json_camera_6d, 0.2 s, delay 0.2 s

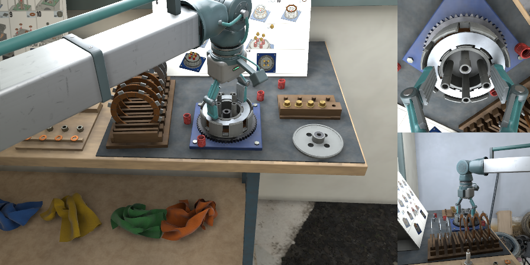R 64 -61 848, 5 75 66, -76 46 -46, 77. Base. Camera 581, -5 -75 -66
{"arm": {"position": [0.064, -0.061, 0.848], "rotation": [0.648, 0.480, -0.592, -0.760, 0.462, -0.457], "gripper": 0.077}, "base": [0.000, 0.000, 0.000]}

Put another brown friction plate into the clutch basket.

{"arm": {"position": [0.061, -0.086, 0.823], "rotation": [0.648, 0.480, -0.591, -0.760, 0.459, -0.460], "gripper": 0.077}, "base": [0.000, 0.000, 0.000]}
